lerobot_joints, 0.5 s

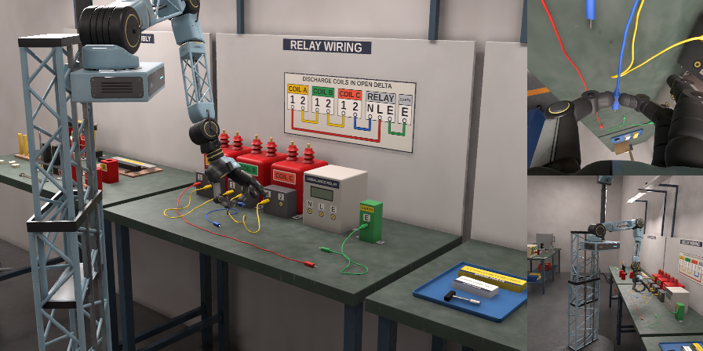R joints -75 75 -16 122 29 -20 6, 400 317 103, 41 -12 -90, 74 62 26, 5, tips 0 -13 159, 30 94 176, 0 15 160, -30 95 176. Torso joints 925. Base. Camera 459 -1898 763, 1 97 -24, 100 -1 0
{"j1.pos": -74.6, "j2.pos": 75.3, "j3.pos": -16.0, "j4.pos": 121.6, "j5.pos": 29.3, "j6.pos": -20.4, "j7.pos": 6.0, "grip.pos": 3, "thumb_x.pos": 0.0, "thumb_y.pos": -13.1, "thumb_z.pos": 158.9, "index_x.pos": 30.3, "index_y.pos": 94.3, "index_z.pos": 176.0, "middle_x.pos": 0.0, "middle_y.pos": 15.4, "middle_z.pos": 160.1, "ring_x.pos": -30.3, "ring_y.pos": 94.7, "ring_z.pos": 176.3, "t1.pos": 925.5, "forward.pos": 0.0, "left.pos": 0.0, "turn_left.pos": 0.0}

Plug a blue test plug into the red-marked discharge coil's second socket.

{"j1.pos": -68.8, "j2.pos": 79.6, "j3.pos": -16.9, "j4.pos": 126.8, "j5.pos": 5.3, "j6.pos": -50.8, "j7.pos": -0.8, "grip.pos": 0, "thumb_x.pos": 0.0, "thumb_y.pos": 8.9, "thumb_z.pos": 141.9, "index_x.pos": 30.3, "index_y.pos": 94.2, "index_z.pos": 175.9, "middle_x.pos": 0.0, "middle_y.pos": -18.5, "middle_z.pos": 134.1, "ring_x.pos": -30.3, "ring_y.pos": 94.6, "ring_z.pos": 176.3, "t1.pos": 925.5, "forward.pos": 0.0, "left.pos": 0.0, "turn_left.pos": 0.0}
